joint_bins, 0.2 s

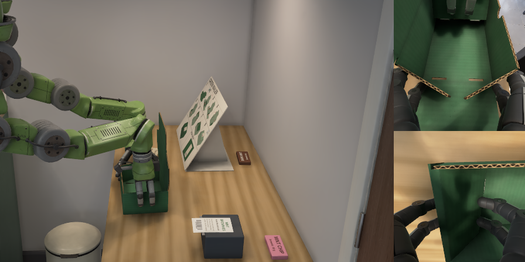R joints -23 -11 66 35 32 -104 -27, 496 -26 39, 7 1 -100, 14 99 2, 54, tips 18 -35 136, 18 35 135, -18 36 136, -18 -37 136. L joints 17 15 39 21 80 -118 11, 520 168 31, -9 -70 -71, -99 13 0, 126, tips 18 78 144, 18 -84 141, -18 -68 147, -18 68 148. Torso joints 774. Base. Camera 161 -1429 861, 31 87 -37, 95 -32 4

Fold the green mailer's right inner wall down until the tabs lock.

127 129 128 127 126 127 129 109 128 128 128 128 128 128 128 128 128 128 128 128 128 128 129 128 128 128 128 255 128 128 128 128 128 128 128 128 128 128 128 128 128 128 128 128
